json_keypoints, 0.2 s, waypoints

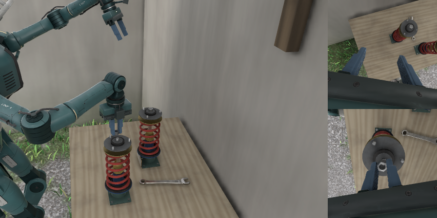R 517 -294 327, 0 1 -100, 96 28 1, 18. L 609 135 572, 40 -23 -89, -50 -87 0, 65. Base. Camera 393 -1302 1005, 26 83 -49, 96 -26 6
{"right": {"points": [516.8, -295.6, 446.6, 499.0, -299.5, 326.4, 535.4, -288.8, 326.7]}, "left": {"points": [560.3, 162.5, 677.9, 587.4, 97.9, 571.6, 629.8, 172.1, 571.6]}, "base": [0.0, 0.0, 0.000]}

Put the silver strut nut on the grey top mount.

{"right": {"points": [517.7, -300.5, 446.0, 509.2, -302.7, 325.9, 528.3, -296.9, 326.1]}, "left": {"points": [560.2, 162.8, 678.0, 587.4, 98.2, 571.6, 629.8, 172.4, 571.7]}, "base": [0.0, -0.1, 0.000]}
